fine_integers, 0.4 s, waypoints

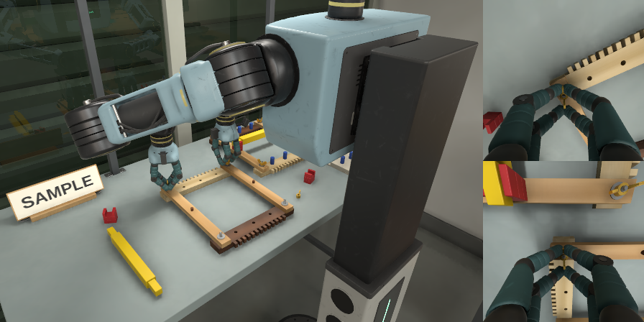R 455 -39 55, 0 0 -100, -100 4 0, 0, tips 19 -7 130, 19 7 130, -19 6 130, -19 -5 130. L 459 179 54, 0 -1 -100, -50 -87 1, 0, tips 18 6 130, 19 -8 130, -19 -4 130, -19 6 130. Base. Camera -341 589 641, 65 -57 -50, -65 -76 1
45461,-3887,5462,-21731,22660,59,0,1861,-688,13001,1857,669,13011,-1857,570,13017,-1857,-460,13016,45896,17890,5438,30279,-8041,-41,0,1846,579,13005,1857,-771,13030,-1857,-402,13008,-1857,627,12958,0,0,0

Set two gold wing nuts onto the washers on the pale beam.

45786,-4012,5399,-11361,29231,-21,0,1861,-588,13001,1857,769,13011,-1857,670,13017,-1857,-360,13016,46264,18232,5357,24883,-19066,-26,0,1846,481,13006,1857,-869,13029,-1857,-501,13007,-1857,528,12959,-13,-11,-1
